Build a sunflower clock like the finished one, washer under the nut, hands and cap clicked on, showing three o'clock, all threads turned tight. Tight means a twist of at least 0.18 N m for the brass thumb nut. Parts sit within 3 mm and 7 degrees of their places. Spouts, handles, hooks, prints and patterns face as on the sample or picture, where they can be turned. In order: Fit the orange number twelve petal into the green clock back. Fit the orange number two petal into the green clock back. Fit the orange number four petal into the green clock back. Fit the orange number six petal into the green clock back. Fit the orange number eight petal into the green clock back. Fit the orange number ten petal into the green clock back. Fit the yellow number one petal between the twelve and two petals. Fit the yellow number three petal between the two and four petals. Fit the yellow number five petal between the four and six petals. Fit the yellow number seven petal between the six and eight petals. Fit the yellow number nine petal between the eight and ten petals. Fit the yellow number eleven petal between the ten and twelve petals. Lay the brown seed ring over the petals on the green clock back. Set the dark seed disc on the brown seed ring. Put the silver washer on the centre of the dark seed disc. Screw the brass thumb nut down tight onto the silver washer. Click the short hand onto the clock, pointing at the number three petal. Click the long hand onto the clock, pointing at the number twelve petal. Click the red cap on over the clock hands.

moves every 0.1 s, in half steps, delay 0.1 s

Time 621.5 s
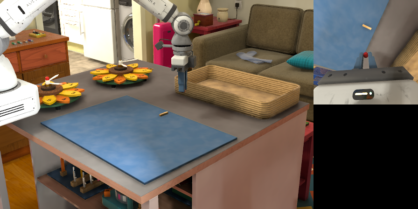C521 R519625617500600499535501594014e442516611

R450500598
R452498598502500499500
R449500596
R449500596
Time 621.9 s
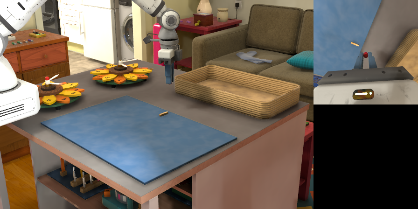C521 R509624638500600499535500594014e436510621

R450500598
R452498598
R452498598
R449500596
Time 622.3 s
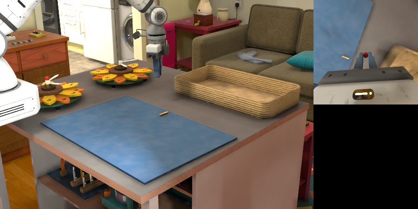C521 R498624659500600500535500594014e430508632

R449502596
R449500596
R452500598
R450500598
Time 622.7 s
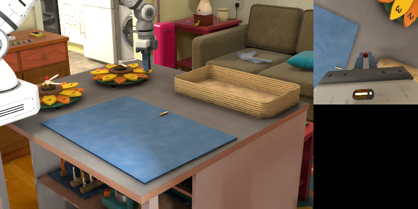C521 R487624679500600500535500594014e425507643

R449500596
R451498596
R451498596
R450500598
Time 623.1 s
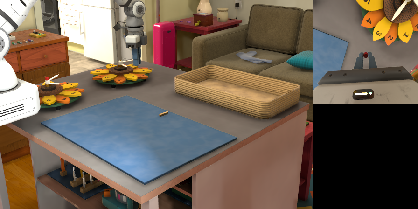C521 R476624700500600499535501594014e420509653

R450500598
R449500596
R452500591
R455500586
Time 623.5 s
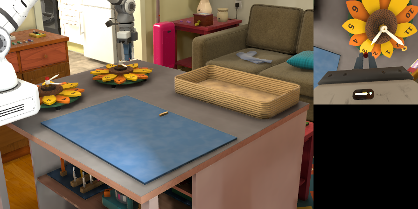C521 R465624721500600499535501594014e414514664

R463500571
R472502554
R484506532
R492508515
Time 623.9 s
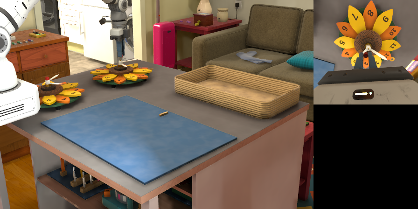C521 R457625737500600499535501594014e410519672

R497508505
R500506500
hold
hold
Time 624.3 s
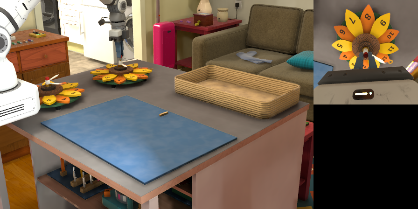C521 R456626739500600500535500594014e410521674

hold
R500500500
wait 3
R499502498
R499506498
R499508498
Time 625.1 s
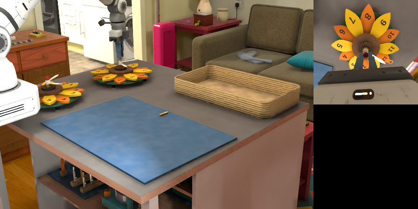C521 R456627739500600500535500594014e410521674

R500510500
R500510500
R500510500
hold
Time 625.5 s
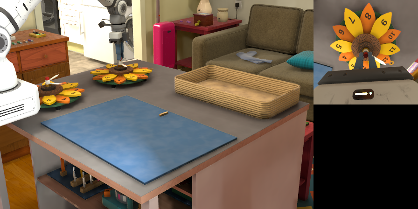C521 R456629739500600500535500594014e410522674

hold
R499500498
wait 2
R499504498
R500510500
R500514500
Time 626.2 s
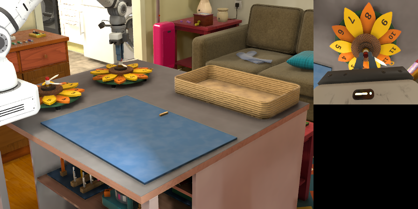C521 R456630739500600500535500594014e411522674

R499518498
R499520498
R499522498
hold
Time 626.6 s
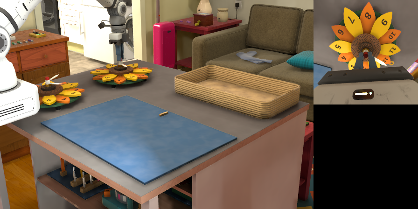C521 R456630739500600500535499594014e411522675

hold
R499512498
R499502498498500501510
R499500498500500500507
R499500498500500500500
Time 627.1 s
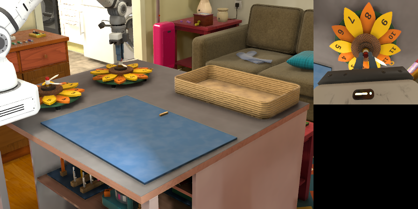C521 R456630739500600500535500594020e411522675

hold
R501496502
R500488500
R500482500
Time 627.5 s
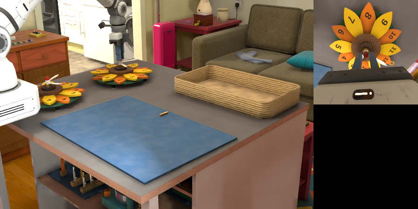C521 R456629739500600500535500594021e411522674

R500484500
R500490500
hold
hold
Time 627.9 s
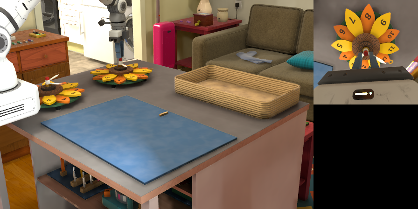C521 R456627739500600500535500594021e410521674

R500500500500500500478
hold
hold
hold
